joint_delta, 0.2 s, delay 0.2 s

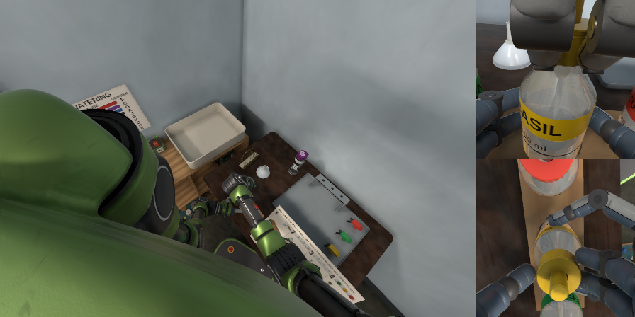R joints -59 17 65 -40 -81 -89, 389 163 142, -1 0 -100, -90 43 1, 34, tips 0 -26 145, 12 25 146, -12 25 146. L joints 36 -9 50 70 -90 -39, 383 167 72, 85 -44 -29, -46 -89 1, 48, tips 0 33 145, 12 -33 146, -12 -33 146. Torso joints 803. Base. Camera 91 35 1043, 45 26 -86, 50 -87 0

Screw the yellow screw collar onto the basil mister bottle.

R499480526496549437494t500505500i500500500m500500500 L500500499500500500485t500472491i500524493m500524493 B500500500
